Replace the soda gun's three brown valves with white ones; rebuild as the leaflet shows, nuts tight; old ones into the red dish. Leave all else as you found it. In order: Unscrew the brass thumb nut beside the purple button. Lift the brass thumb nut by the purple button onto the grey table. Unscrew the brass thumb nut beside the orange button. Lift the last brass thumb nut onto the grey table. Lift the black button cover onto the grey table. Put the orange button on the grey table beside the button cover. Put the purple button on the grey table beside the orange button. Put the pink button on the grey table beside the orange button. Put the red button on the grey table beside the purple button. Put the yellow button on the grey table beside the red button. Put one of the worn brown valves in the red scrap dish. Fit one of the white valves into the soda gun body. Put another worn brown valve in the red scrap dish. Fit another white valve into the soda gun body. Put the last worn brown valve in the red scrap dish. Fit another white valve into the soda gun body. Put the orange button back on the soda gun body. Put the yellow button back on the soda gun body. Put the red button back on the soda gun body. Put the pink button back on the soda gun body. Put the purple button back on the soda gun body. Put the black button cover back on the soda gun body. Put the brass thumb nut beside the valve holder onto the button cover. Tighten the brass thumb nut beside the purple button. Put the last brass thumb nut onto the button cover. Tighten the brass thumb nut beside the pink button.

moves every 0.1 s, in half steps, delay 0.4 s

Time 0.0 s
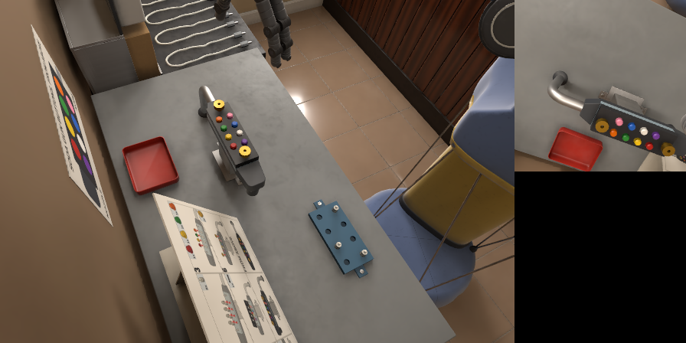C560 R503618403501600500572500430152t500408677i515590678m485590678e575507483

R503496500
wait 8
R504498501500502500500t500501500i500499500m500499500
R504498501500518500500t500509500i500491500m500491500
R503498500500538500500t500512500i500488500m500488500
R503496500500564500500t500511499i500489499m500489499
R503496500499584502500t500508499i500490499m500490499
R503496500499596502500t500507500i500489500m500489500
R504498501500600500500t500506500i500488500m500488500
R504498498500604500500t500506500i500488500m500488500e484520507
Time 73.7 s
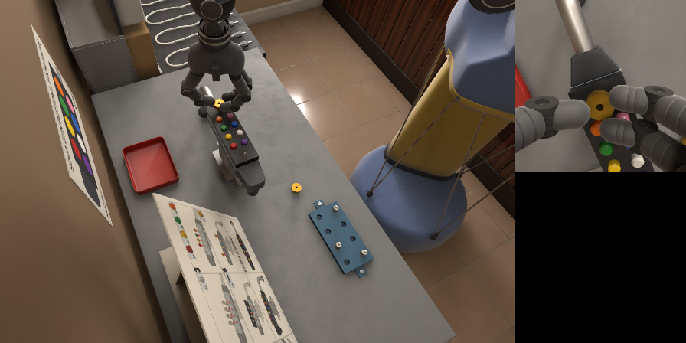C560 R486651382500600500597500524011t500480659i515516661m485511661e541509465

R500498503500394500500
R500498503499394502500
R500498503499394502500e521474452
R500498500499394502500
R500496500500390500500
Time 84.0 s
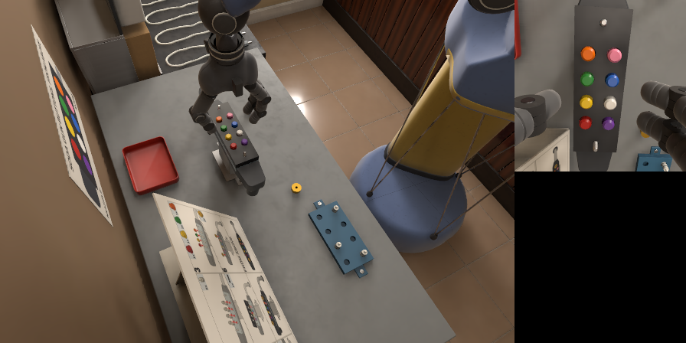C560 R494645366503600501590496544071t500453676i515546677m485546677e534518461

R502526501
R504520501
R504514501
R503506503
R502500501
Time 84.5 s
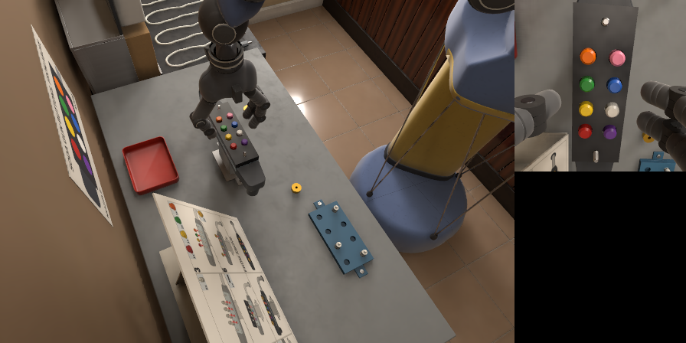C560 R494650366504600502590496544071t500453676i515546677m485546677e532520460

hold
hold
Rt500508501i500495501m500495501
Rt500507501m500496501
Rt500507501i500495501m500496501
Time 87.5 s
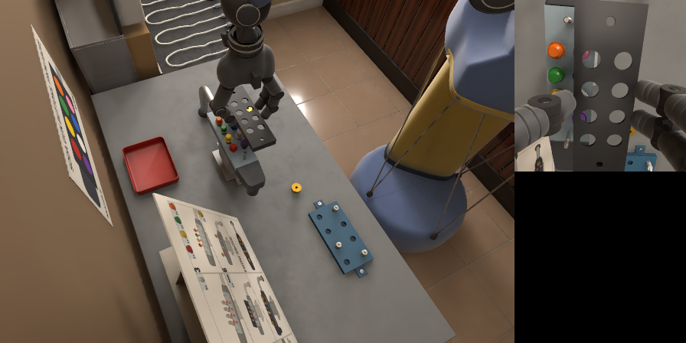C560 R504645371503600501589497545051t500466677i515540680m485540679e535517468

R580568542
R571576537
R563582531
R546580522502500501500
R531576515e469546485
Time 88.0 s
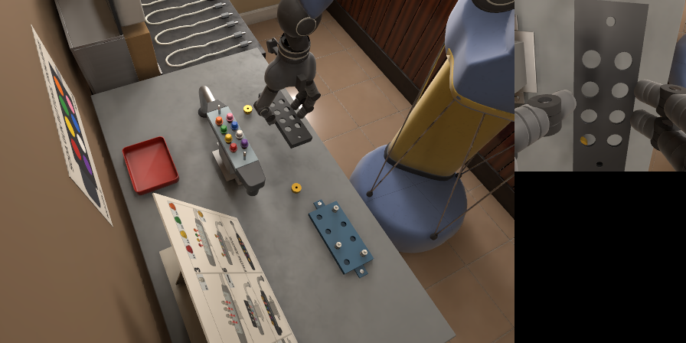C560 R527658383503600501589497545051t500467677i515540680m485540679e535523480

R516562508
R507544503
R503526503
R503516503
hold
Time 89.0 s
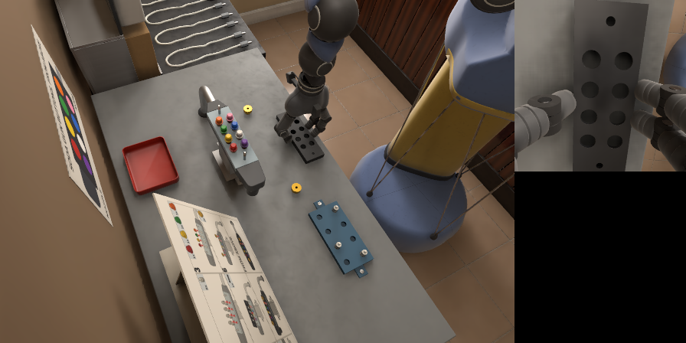C560 R539685389503600502589497545051t500467677i515540680m485540679e524540478

Rt500482497i500509496m500509497
R503496500t500494499i500504499m500503499
R503488500t500501500i500500501
R502478501498500499500t500504501i500498501m500498501
R502468501
R502466501
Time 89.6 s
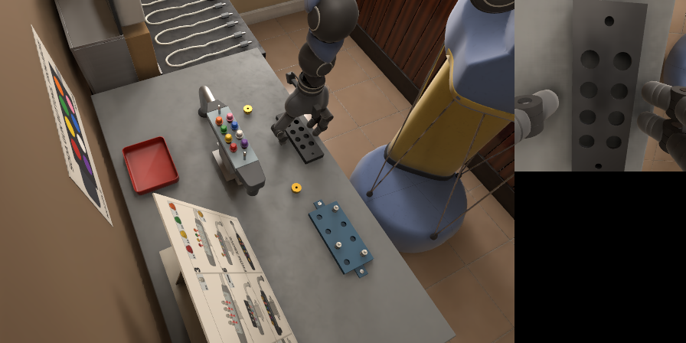C560 R539686389503600502589497545076t500449674i515547676m485547676e524540478

R503476500
hold
hold
hold
R494484501500512500500t500506492i500491487m500492487
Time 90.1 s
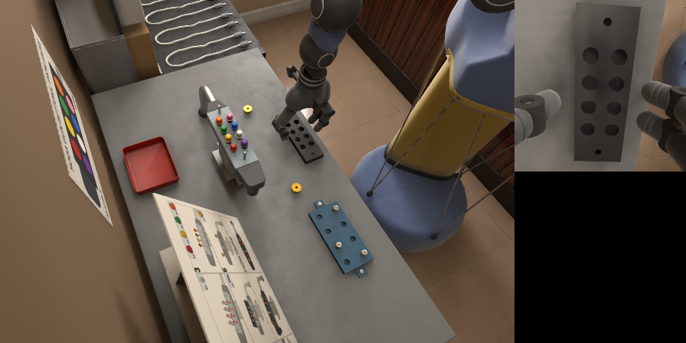C560 R539680389503600501589497545071t500453675i515546677m485546677e527536480

R483468496500526497500t500511486i500488483m500488483
R463450488501538496500t500511485i500489486m500489485
R444442483502546494500t500509490i500490494m500490493
R426434476502552494500i500490498m500490498
R418432474501554496500i500487500m500488500e509486502
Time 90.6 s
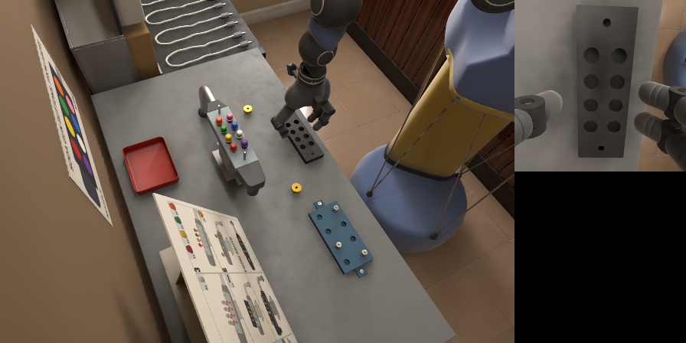C560 R537677389504600501593496537056t500459668i515537666m485537667e528534482

R415434475499554494500t500502500i500488500m500488500e505490497
R413436473499554494500t500506501i500495500m500495500e498500493
R411440474499554494500t500511501i500495500m500495500e492508491
R408446474499556494500t500512500m500497500e487512487
R409454472497556495500t500500499i500498499m500498499e484518485
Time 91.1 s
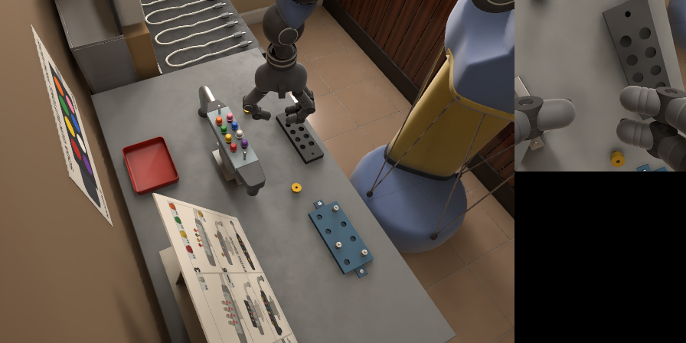C560 R520663384509600499600491497032t500468658i515523660m485523660e531531483

R412462472495556496500t500500497i500496498m500495498
R425482478497550497500t500500499i500499500m500499500
R441500483498542499500t500504499i500498499m500498499
R465516489498526499500t500503501i500501501m500501501
R484520495499512502500i500499500m500499500
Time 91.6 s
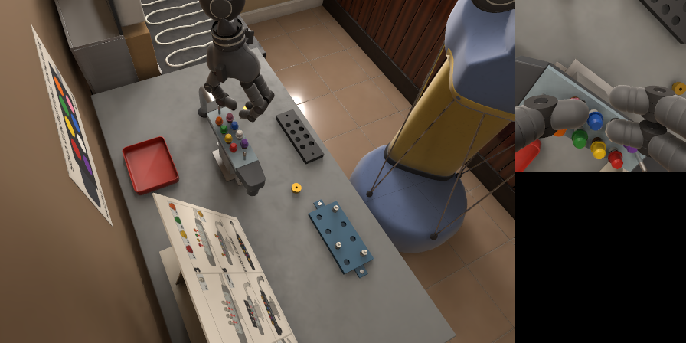C560 R496649376513599492585485449016t500478659i515516660m485517660e529532481

R497514500t500504499i500497499m500498499
R502502501499500502500t500501500i500499500m500500501
Rt500502501i500502501m500502501
Rm500502501
R504500501
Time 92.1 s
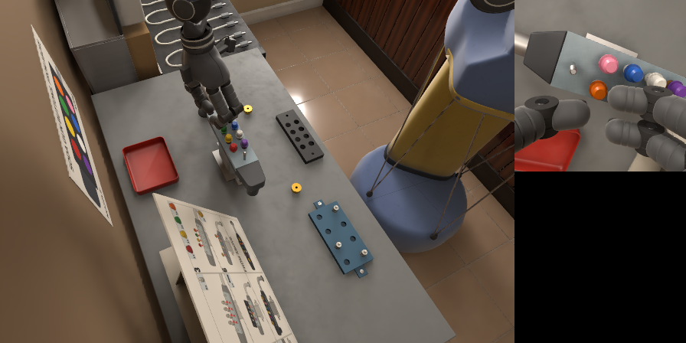C560 R485652373513598488568483429012t500480658i515515660m485515659e525538479

R504506501i500501500
R504514501
R504516501
R504514501
hold
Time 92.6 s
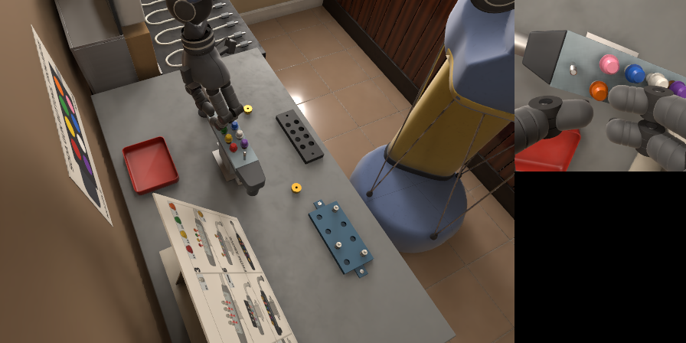C560 R485652373512598487569482430011t500483659i515516660m485516660e525539479

hold
hold
hold
Rt500505500i500496500m500496500
Ri500495500m500495500
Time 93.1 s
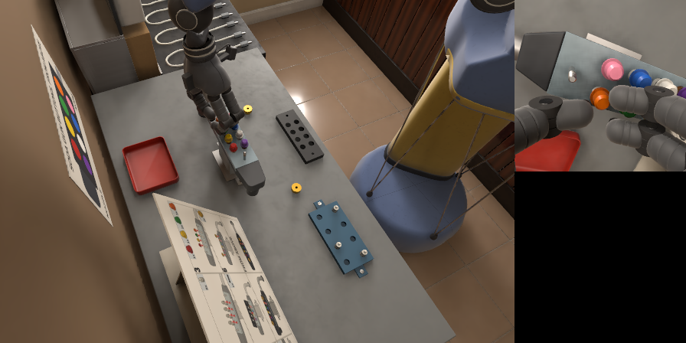C560 R485656373512598487569482430011t500483659i515516660m485516660e524541479

Rt500505500i500495500m500495500
Rt500499500i500500499m500495500
Rt500499499i500500499m500495500
Rt500502498i500497498m500500499
Rt500504498i500496499m500500499
hold
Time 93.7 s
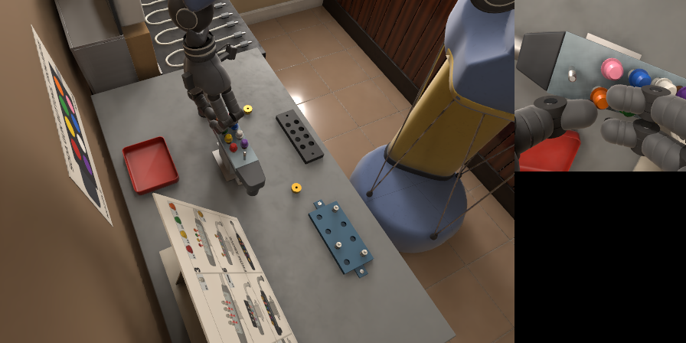C560 R485656373512598487569482430004t500486660i515514661m485511660e524541479

Rt500504498
R502486501i500494497m500499499
R504472501t500505497m500498499
R512454504
R524448509
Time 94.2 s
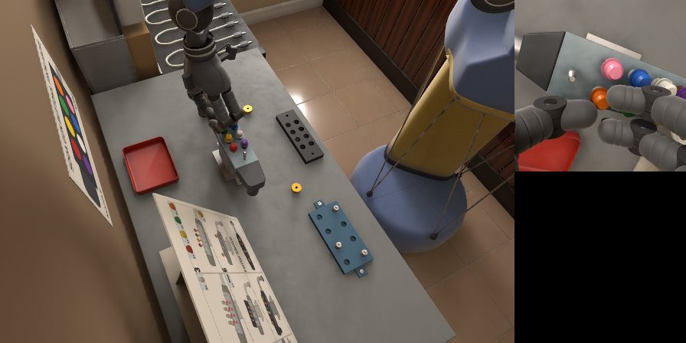C560 R485656373512598487569482430003t500486659i515514661m485509659e524541479

R550468520
R578500530
R590534535e508520548
R587556532
R577576526
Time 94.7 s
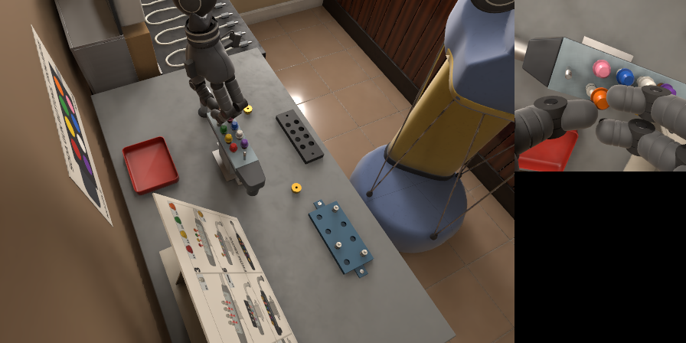C560 R488647374512598487569482429002t500486659i515514661m485507658e526538481

R566588520
R553598515
R539600509500500500500
R525592505
R513576500
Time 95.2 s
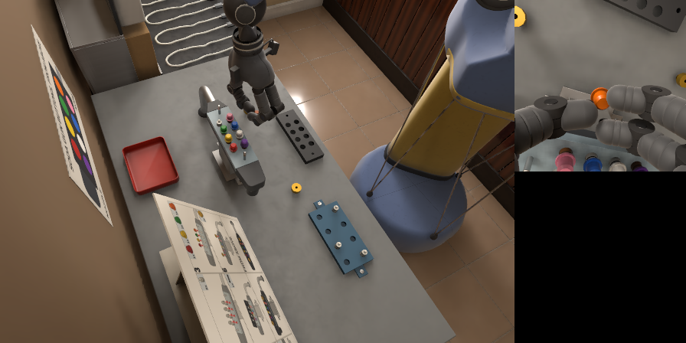C560 R509661381512598487569483430002t500486659i515514661m485507658e528542493

R506556499
R503538500
R502516501
hold
R503496500
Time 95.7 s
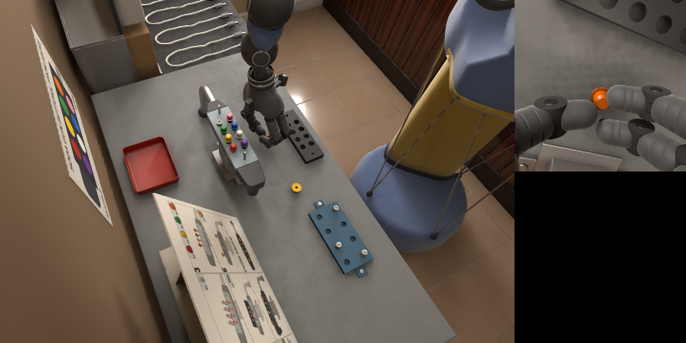C560 R516685382512598488569483430002t500486659i515514661m485507658e523554492

hold
hold
R502500501
R502502501
R502504501
R502504501
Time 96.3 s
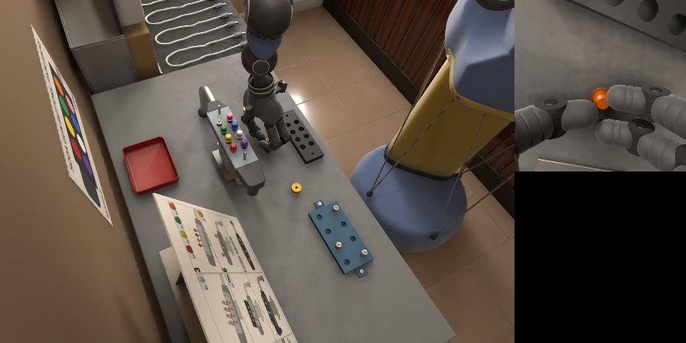C560 R516689382512598487569483430002t500486659i515514661m485507658e521558492

R502496501t500504498i500492496
hold
R503496500
hold
hold
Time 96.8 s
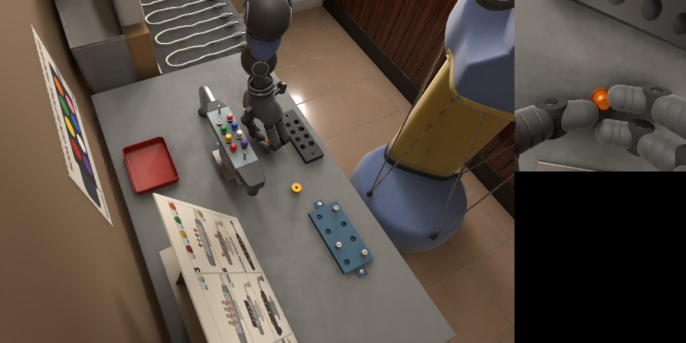C560 R516690382512598487569483430002t500487658i515515661m485507658e521558491

hold
Ri500493497
Rt500501499i500497499
Rt500499500i500501500m500501500
Rt500498500i500502500m500502500
Rt500496500i500504500m500504500
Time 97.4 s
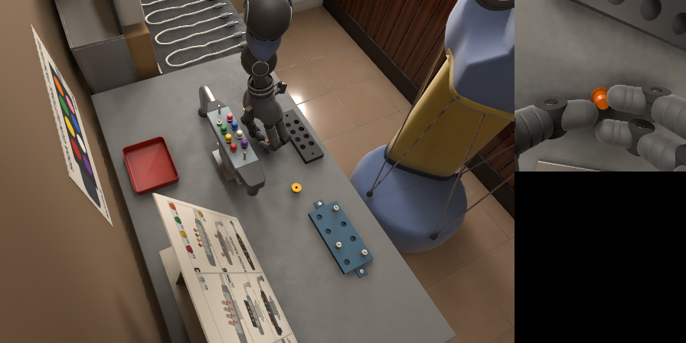C560 R516689382512598487569483430002t500487659i515514661m485507658e521558491

Ri500503500m500506500
Ri500500499m500506501
hold
Rm500503501
R502484501m500502501
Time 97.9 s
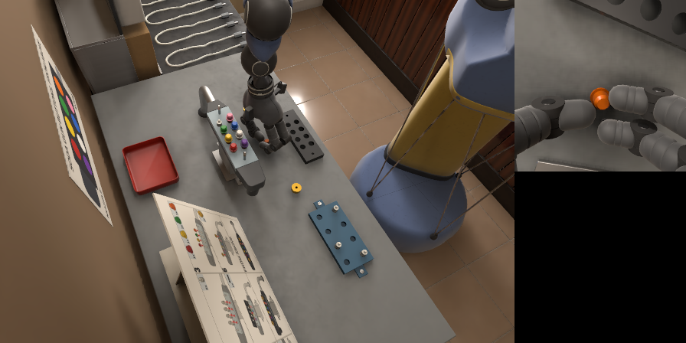C560 R516690382512598487569483430007t500484659i515517661m485510658e521558491

R502468501502498501500
R504448501502484501500
R507432501500466500500
R508418496500440500500
R511416493501414498500
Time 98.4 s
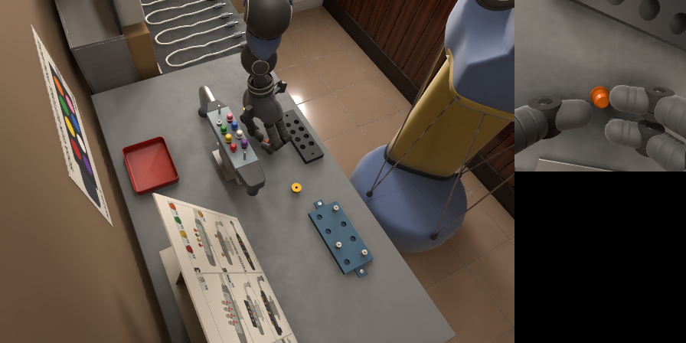C560 R515688382512599487569483430011t500482659i515516660m485515660e521558492

R510426488503400500500e500450443
R508438484503400500500e503438430
R507450482501402498500e509432422
R504456480501404498500
R499460479500404500500
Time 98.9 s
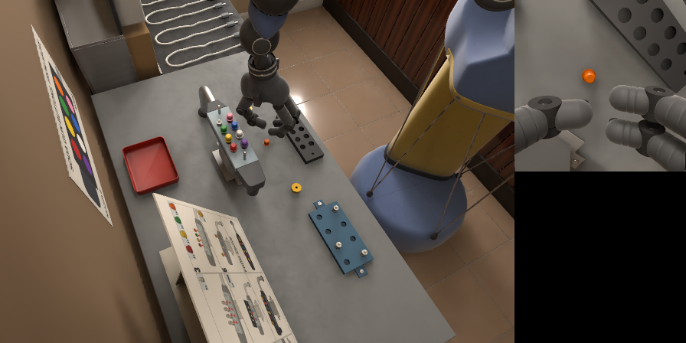C560 R517670382516599495594483471011t500482659i515516660m485516660e524549489

R496460476500398500500
R491464472500394500500
R488468470500392500500
R484472469500394500500
R478474467500394500500
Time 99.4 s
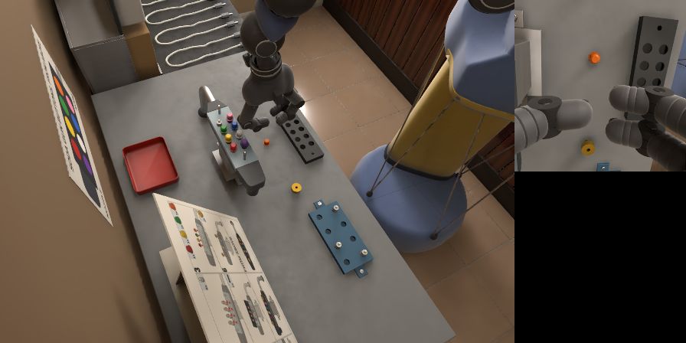C560 R517658377514598510582483554011t500482659i515516660m485516660e527530470

R474480466500396500500
R471484466499396502500
R471490469499404502500e511484473
R475494474497418500500e478526505
R480502481498438499500e460548521
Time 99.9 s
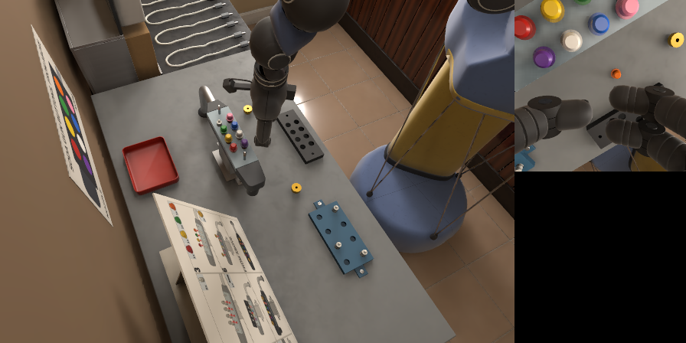C560 R512652368501598518502482598011t500482659i515516660m485516660e537512448

R484508487499460502500e467540512
R492506491499476502500
R501500496
hold
hold
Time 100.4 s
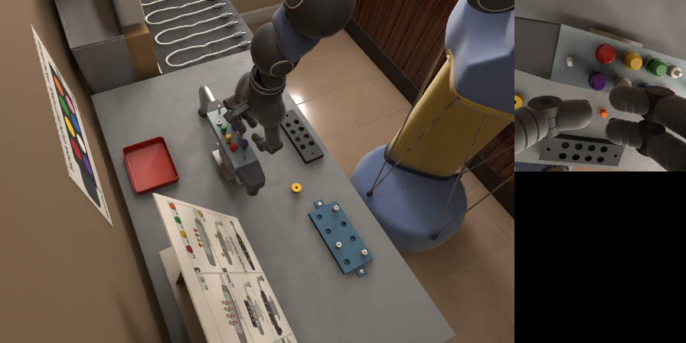C560 R504651361489598514436483575011t500482659i515516660m485516660e538511443

hold
hold
R502506501
R500514500
R502516501
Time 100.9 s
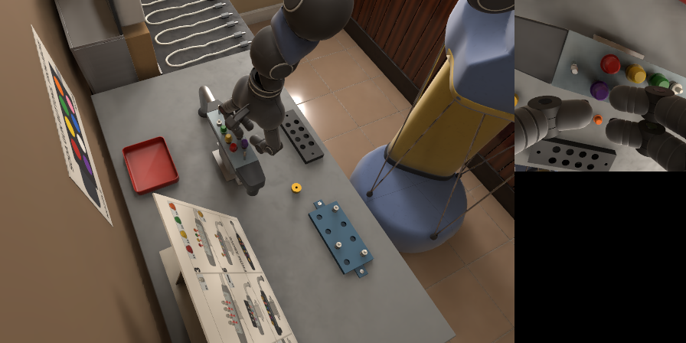C560 R504652360488598513431483570011t500482659i515516660m485516660e536512444

R502512501
hold
R503500500
hold
hold
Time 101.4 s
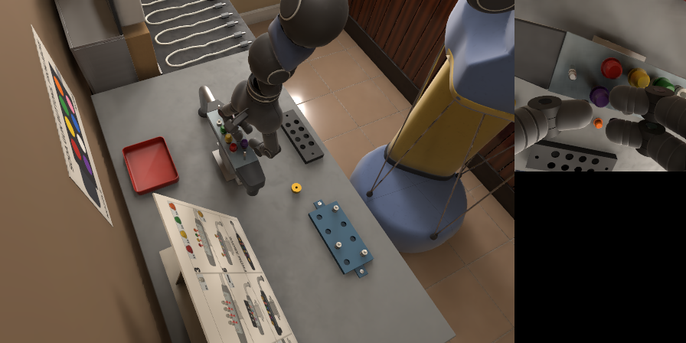C560 R503655360488598513431483570011t500482659i515516660m485516660e535514443

Rt500505500i500496500m500496500
Ri500495500m500495500
Rt500505500i500495500
R503496503t500499500i500500499m500495500
Ri500500499m500495500
Rt500501499i500498499m500501500
